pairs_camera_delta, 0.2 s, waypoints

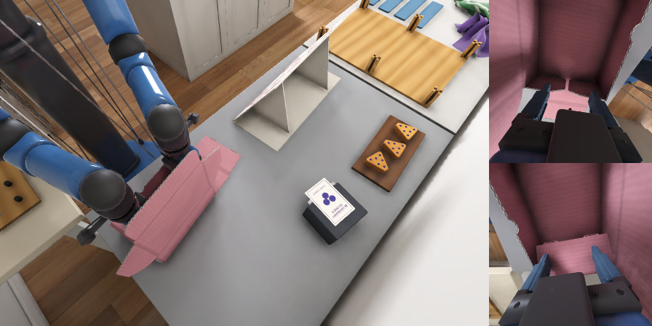R -262 161 675, -2 50 87, 84 48 -26, 80. L -163 18 744, 0 46 89, -83 -49 25, 75. Base. Camera 748, 0 -46 -89

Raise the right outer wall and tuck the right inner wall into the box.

R: position x=+2 y=+12 z=+21 rotation rx=-1.0 ry=-0.8 rz=+0.5 | L: position x=+1 y=+7 z=+13 rotation rx=-0.2 ry=+0.2 rz=-0.3 grip=+1 | base forward=+0 left=+0 turn_left=+0.0
